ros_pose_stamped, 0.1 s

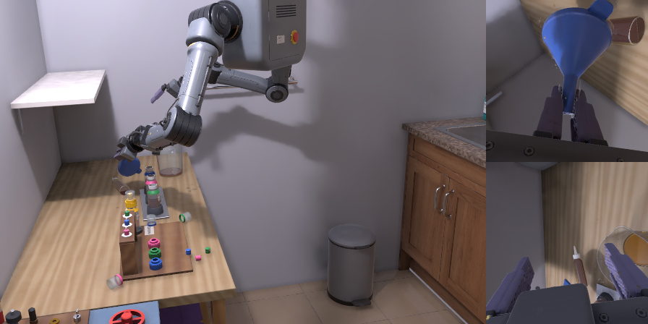R 525 -42 294, 66 33 -68, -38 -63 -68, 94. L 490 256 171, 86 -18 -47, -20 74 -64, 16. Base. Camera -899 1491 717, 53 -79 -31, -84 -55 -3
right_pose: {position: {x: 0.5255, y: -0.0420, z: 0.2936}, orientation: {x: -0.861, y: 0.313, z: -0.275, w: 0.293}}
right_gripper: {position: 0.0940}
left_pose: {position: {x: 0.4903, y: 0.2556, z: 0.1710}, orientation: {x: -0.257, y: 0.819, z: -0.249, w: 0.448}}
left_gripper: {position: 0.0160}
base: {forward: 0.0000, left: 0.0000, turn_left: 0.000}

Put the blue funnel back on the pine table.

right_pose: {position: {x: 0.5256, y: -0.0420, z: 0.2936}, orientation: {x: -0.861, y: 0.313, z: -0.275, w: 0.293}}
left_pose: {position: {x: 0.4806, y: 0.3068, z: 0.1611}, orientation: {x: -0.116, y: 0.877, z: -0.162, w: 0.437}}
left_gripper: {position: 0.0118}
base: {forward: 0.0001, left: 0.0001, turn_left: 0.000}
